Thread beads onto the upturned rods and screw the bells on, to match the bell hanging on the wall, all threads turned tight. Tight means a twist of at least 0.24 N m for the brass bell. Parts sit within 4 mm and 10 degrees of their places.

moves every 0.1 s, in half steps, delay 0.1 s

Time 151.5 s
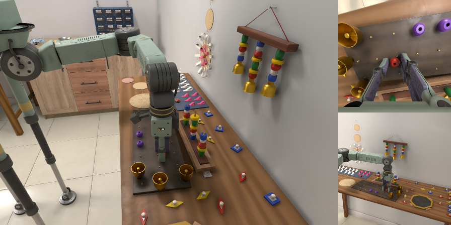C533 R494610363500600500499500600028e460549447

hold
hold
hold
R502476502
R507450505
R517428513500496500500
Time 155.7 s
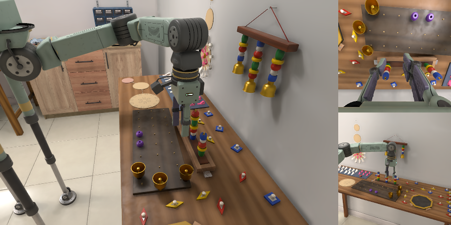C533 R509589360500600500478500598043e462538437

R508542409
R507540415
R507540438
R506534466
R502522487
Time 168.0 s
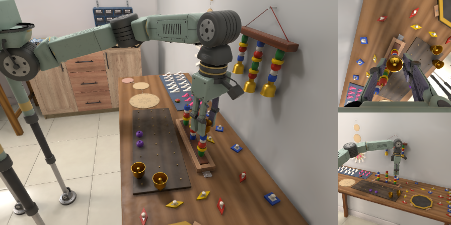C533 R524582362500600500448500414042e463535428

R500500498500378500500
R500500500500376500500
R500500500500380500500
R500500500500380500500
R500498498500378500500
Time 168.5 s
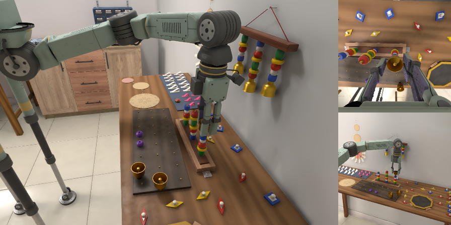C533 R524582362499600500544500410042e463532427

R500498498500376500500
R500500500502376500500
R502500500502380500500
R502500500500376500500
R500500500500388498481
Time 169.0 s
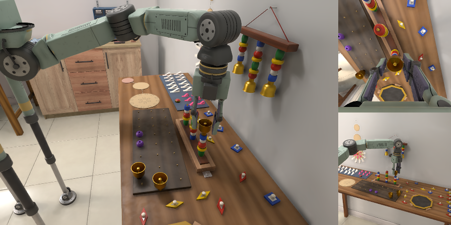C533 R524582362500600501600500500042e462528426

R500500500500426500500
R500500500500472500500
hold
R500500500500500500500
hold
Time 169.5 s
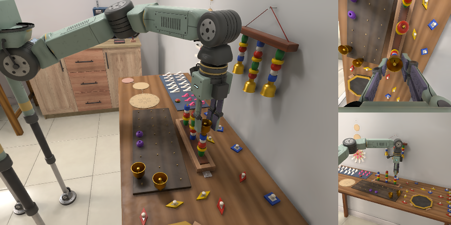C533 R524582362500600500590500543033e461527426

hold
hold
R498502500500550500500
R498502500500600500500
R498502500500622500500
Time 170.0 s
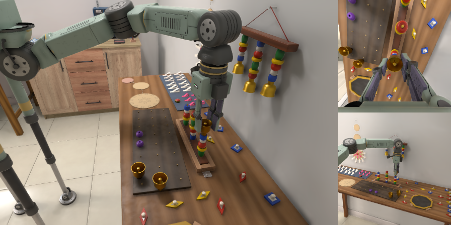C533 R524582362500600500598500520033e462528427

R500502500500620502500
R500502502500622502500
R500502502500622502500
R498502500500622500500
R498502500500622502500
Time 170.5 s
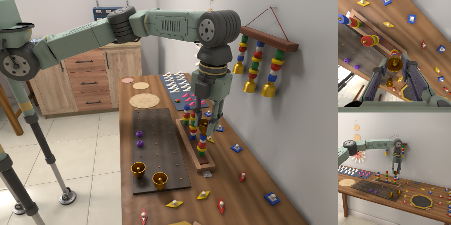C533 R524582362500600500553500415033e463532427

R500502502500624502500
R500502502500622502500
R500502502500620502500
R500502502500624500500
R500502502500624500500
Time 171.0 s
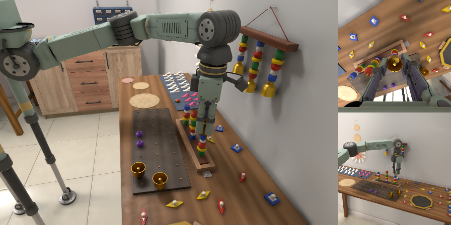C533 R524582362500600500446500416033e463535428

R500502502500622500500
R500502500500624502500
R500502502500622502500
R500502500500622502500
R500502500500624500500
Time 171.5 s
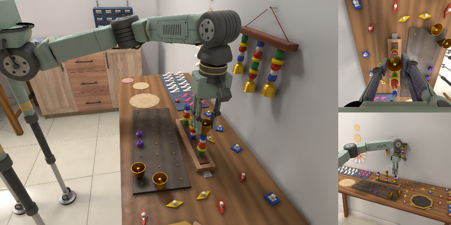C533 R524582362500600500400500500033e464537427

R500502500500622502500
R500502500500622502500
R500502500500624502500
R500502500500622502500
R500502500500624502500
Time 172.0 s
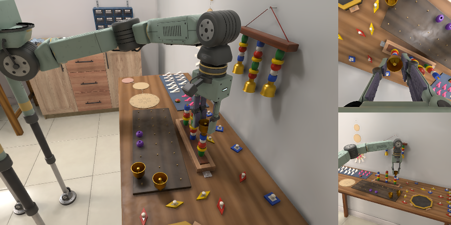C533 R524582362500600500456500590033e464539427

R500502500500624502500
R500502500500622500500
R500502500500614500500
R500502500500576500500
R500500500500520500510
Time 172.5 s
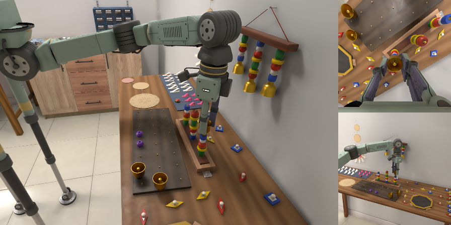C533 R524582362500600500557500582033e465540427

R500500500502454500509e500502498
R500500500502404500500
R500500500500382500500
R500500500500380498500
R500500500500376500500
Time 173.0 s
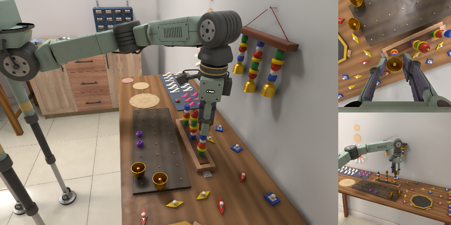C533 R524582362500600501487499599042e465539427

R500500500500376500500
R500500502500378500500
R500500502500380498500
R500500500500380500500
R498500500500376500500
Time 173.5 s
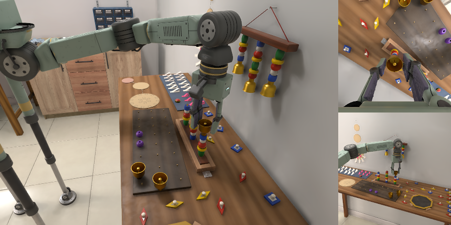C533 R524583362500600500409500542042e464537427

R500500500500378500500e500498500
R500500500500376500500
R500500500500378500500
R498500500500378500500
R498500500500378500500
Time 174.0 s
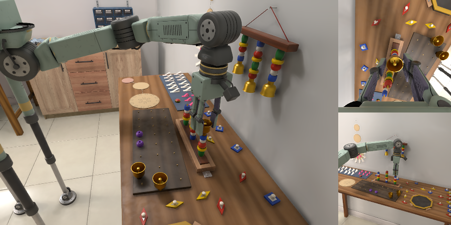C533 R524583362499600500431499427042e464536428

R500500500502380500500
R500500498502378500500
R500500498500378498500
R500500500500378498500
R500498500500380500500
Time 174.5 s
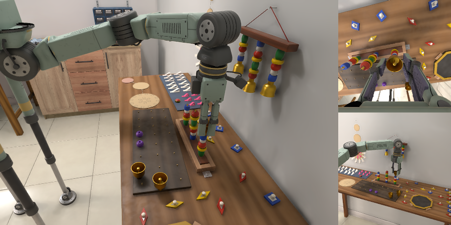C533 R524583362500600500535500406042e463532428

R500498498500378500500
R500500500500376500500
R500500500500380500500e498496500
R502500500500378500500
R502502500500378500500
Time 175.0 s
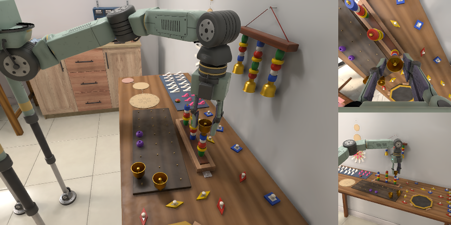C533 R524582362500600500598500479042e462530427

R500500500500386500481
R500500500500426500500
R500498500500472500500
R500500500
hold
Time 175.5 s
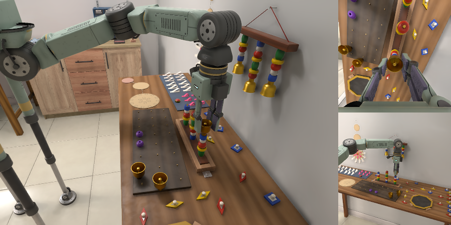C533 R524582362500600500590500544033e462528426

hold
hold
hold
hold
hold
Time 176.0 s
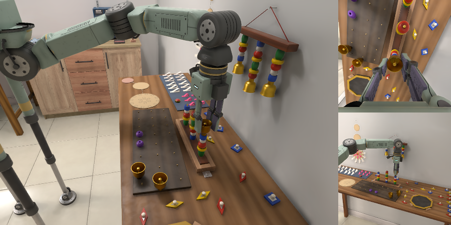C533 R524582362500600500590500544033e462528426

R500500500500550500500
R500500500500600500500
R500500500500620500500
R498500500500622500500
R498500500500622500500
